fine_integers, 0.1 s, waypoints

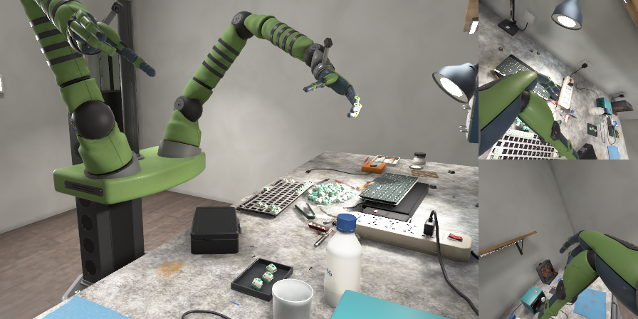R 530 -532 376, 89 -4 -46, 15 -92 37, 85, tips 15 -28 141, 15 110 144, 6 34 84. L 709 33 280, 3 -91 -42, -87 -23 43, 118, tips 15 27 141, 23 -110 144, 6 -110 144. Camera 1005 -985 345, -48 85 -22, 87 50 1
53011,-53163,37607,24470,4801,14793,8476,1508,-2763,14087,1520,11034,14375,643,3392,8388,70946,3291,27967,17975,-10361,7002,11810,1510,2746,14094,2316,-11017,14383,612,-11025,14371

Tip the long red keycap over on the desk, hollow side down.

52984,-53165,37601,24457,4805,14800,8377,1508,-2663,14087,1591,11022,14381,631,3367,8050,70930,3282,27964,17969,-10369,7011,11810,1511,2746,14094,2316,-11017,14383,612,-11025,14371
